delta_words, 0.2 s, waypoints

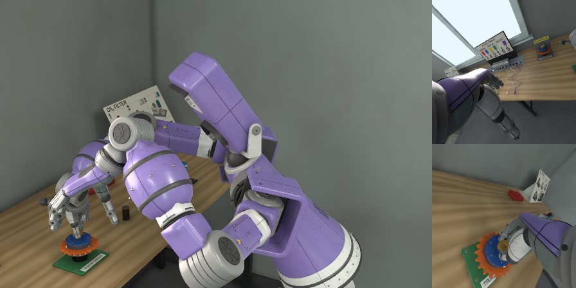R -409 833 1407, 0 100 0, -13 0 99, 19, tips 10 30 124, 25 62 124, 5 66 125, -10 43 56. L -266 556 990, 0 100 0, 100 0 7, 96, tips 15 12 123, 21 -106 124, 4 -106 125, -13 -107 122. Base. Camera 933, 0 36 93, 100 -1 0

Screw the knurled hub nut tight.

R right 1 tipaway 0 close 15t508515496i498494498m500492496r500500500 L right 0 B500500500
